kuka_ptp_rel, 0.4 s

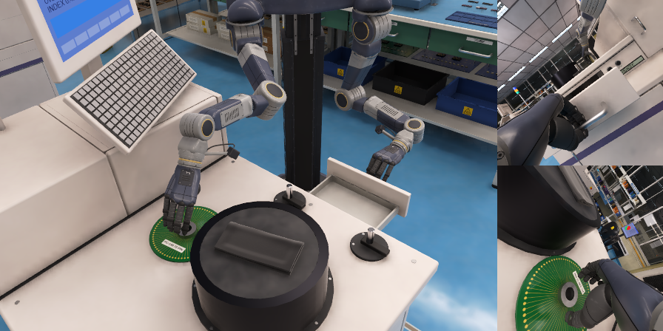R joints -8 73 59 50 -47 -60 -35, 711 -384 885, 2 -25 -97, 99 -10 4, 67, tips 15 7 125, 21 89 126, 4 89 125, -12 91 122, -28 91 108. L joints 37 -9 -4 93 76 -80 -92, 415 167 721, 42 -46 -78, -54 56 -62, 0, tips 16 -38 124, 21 -53 125, 5 -53 125, -12 -54 122, -27 -53 109. Torso joints 496. Camera 1490 -171 1636, -79 -4 -61, 1 100 -8

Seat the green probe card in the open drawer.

R: PTP_REL {A1 1.81, A2 -0.83, A3 0.29, A4 -3.69, A5 0.53, A6 1.75, A7 1.36}
R: GRIP(70.1)
R: SET_little({little_x -0.1, little_y 1.7, little_z -0.3})
L: GRIP(0.1)
